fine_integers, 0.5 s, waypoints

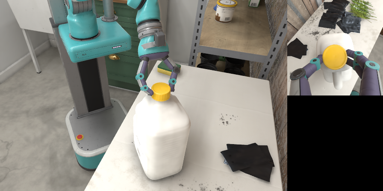R 721 36 266, 64 -12 -76, -19 -98 -1, 39, tips 0 -28 122, 10 26 122, -10 25 122. Camera 1078 -179 606, -68 33 -66, 43 90 0
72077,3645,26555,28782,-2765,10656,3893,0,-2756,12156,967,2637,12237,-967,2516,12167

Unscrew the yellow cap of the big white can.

72269,3674,25730,29023,-1988,10557,2472,0,307,10947,967,260,11547,-967,287,11651
